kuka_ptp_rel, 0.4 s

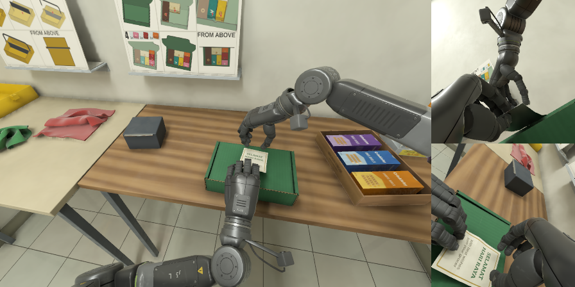R joints 101 27 -85 82 103 -61 -26, 567 -15 110, 6 -2 -100, 22 98 0, 32, tips 15 24 124, 21 70 125, 4 70 125, -12 70 121, -28 73 109. L joints 32 16 -67 118 -75 -68 76, 483 -9 90, 95 -4 -30, -30 1 -95, 0, tips 15 -44 122, 21 -55 124, 4 -57 125, -13 -54 121, -28 -55 109. Torso joints 187. Base. Head 11 34. Camera 160 16 475, 72 16 -68, 18 -98 -3

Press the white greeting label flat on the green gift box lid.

R: GRIP(31.3)
L: PTP_REL {A1 -0.03, A2 -0.01, A3 0.01, A4 -0.05, A5 -0.04, A6 0.02, A7 0.06}
